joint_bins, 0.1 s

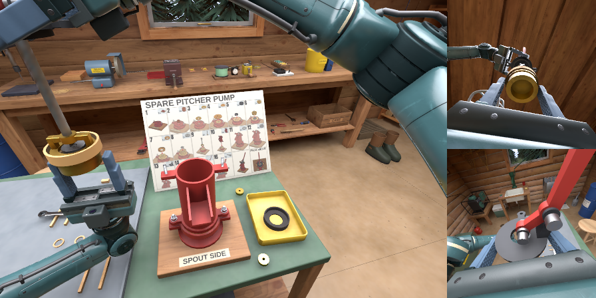R joints 110 15 -73 82 -47 52 -28, 411 157 485, -9 91 -41, 99 11 4, 91. L joints 46 35 -75 93 54 99 124, 419 155 302, 0 0 100, 0 100 0, 67. Torso joints 412. Base. Head -11 34. Camera 117 -17 508, 81 -16 -57, -20 -98 0

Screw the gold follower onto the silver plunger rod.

128 128 128 128 128 128 128 189 136 129 117 128 134 133 165 155 128 128 128 128 128 128
